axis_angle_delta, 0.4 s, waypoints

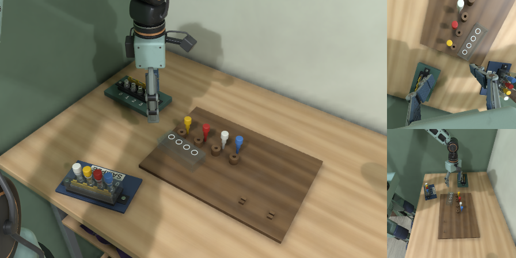R 524 119 107, 0 0 -100, -82 -57 0, 104. Base. Camera -22 -306 676, 63 36 -69, 52 -85 3

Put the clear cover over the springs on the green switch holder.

position: -2.6 -7.8 -0.5; rotation: -0.01 0.01 -1.00 33.1
base: 0.0 0.0 0.0
